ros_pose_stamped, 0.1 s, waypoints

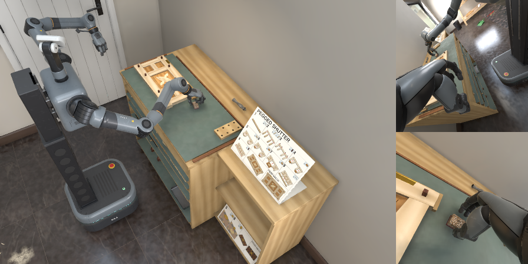R 729 -179 882, 0 0 -100, 97 -24 0, 42, tips 17 18 124, 26 76 125, 6 76 124, -13 40 66. L 368 452 1004, 0 0 -100, -17 99 0, 20, tips 17 -21 107, 26 -72 109, 6 -44 75, -13 -40 67. Base. Camera -17 -1422 2294, 34 55 -76, 85 -52 0
right_pose: {position: {x: 0.7285, y: -0.1794, z: 0.8824}, orientation: {x: 0.786, y: 0.618, z: -0.001, w: 0.000}}
right_gripper: {position: 0.0417}
right_thumb: {thumb_x: 0.0173, thumb_y: 0.0179, thumb_z: 0.1239}
right_index: {index_x: 0.0262, index_y: 0.0761, index_z: 0.1245}
right_middle: {middle_x: 0.0056, middle_y: 0.0761, middle_z: 0.1244}
right_ring: {ring_x: -0.0131, ring_y: 0.0404, ring_z: 0.0663}
left_pose: {position: {x: 0.3683, y: 0.4521, z: 1.0041}, orientation: {x: -0.086, y: 0.996, z: -0.002, w: 0.001}}
left_gripper: {position: 0.0202}
left_thumb: {thumb_x: 0.0170, thumb_y: -0.0211, thumb_z: 0.1073}
left_index: {index_x: 0.0263, index_y: -0.0718, index_z: 0.1089}
left_middle: {middle_x: 0.0056, middle_y: -0.0440, middle_z: 0.0745}
left_ring: {ring_x: -0.0131, ring_y: -0.0402, ring_z: 0.0666}
base: {forward: 0.0000, left: 0.0000, turn_left: 0.000}

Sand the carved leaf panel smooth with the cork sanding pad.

right_pose: {position: {x: 0.7287, y: -0.1793, z: 0.8672}, orientation: {x: 0.783, y: 0.622, z: 0.001, w: 0.005}}
right_gripper: {position: 0.0415}
right_thumb: {thumb_x: 0.0172, thumb_y: 0.0171, thumb_z: 0.1239}
right_index: {index_x: 0.0266, index_y: 0.0760, index_z: 0.1250}
right_middle: {middle_x: 0.0056, middle_y: 0.0762, middle_z: 0.1249}
right_ring: {ring_x: -0.0133, ring_y: 0.0405, ring_z: 0.0662}
left_pose: {position: {x: 0.3682, y: 0.4521, z: 1.0042}, orientation: {x: -0.082, y: 0.997, z: -0.004, w: 0.002}}
left_gripper: {position: 0.0209}
left_thumb: {thumb_x: 0.0170, thumb_y: -0.0214, thumb_z: 0.1072}
left_index: {index_x: 0.0258, index_y: -0.0710, index_z: 0.1088}
left_middle: {middle_x: 0.0056, middle_y: -0.0433, middle_z: 0.0744}
left_ring: {ring_x: -0.0133, ring_y: -0.0401, ring_z: 0.0656}
